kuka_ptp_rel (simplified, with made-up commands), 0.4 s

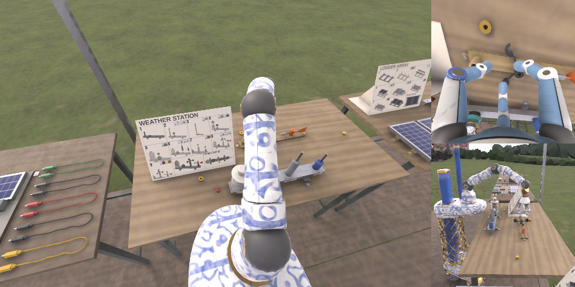R joints 11 55 -25 66 22 64 75, 597 -242 97, -1 0 -100, -35 -94 1, 44, tips 0 -30 147, 27 14 146, -26 15 147. Torso joints 587. Base. Head -14 50. Camera 15 132 757, 62 -16 -77, -25 -97 0

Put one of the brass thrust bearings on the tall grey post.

PTP_REL {A1 -1.59, A2 10.32, A3 2.45, A4 -14.75, A5 -0.43, A6 3.25, A7 1.06}
GRIP(44.5)
